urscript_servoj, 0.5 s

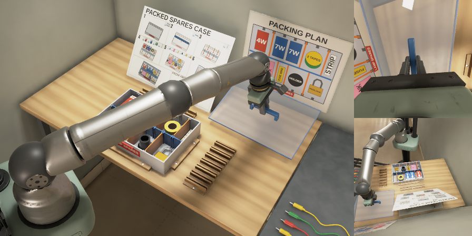R joints 12 74 39 37 -47 62 -94, 828 -27 91, 28 -9 -96, -92 -32 -24, 16. Torso joints 534. Base. Camera -3 -672 1016, 41 59 -70, 83 -56 1
servoj([0.2084, 1.2916, 0.6799, 0.6509, -0.8272, 1.0768, -1.6381])
rq_move(219)
set_torso([0.534])
set_base([0.000, 0.000, 0.0000])

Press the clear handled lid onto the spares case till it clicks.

servoj([0.4981, 0.9543, 0.7078, 1.3524, -0.8752, 0.8360, -1.4506])
rq_move(255)
set_base([0.000, 0.000, -0.0001])
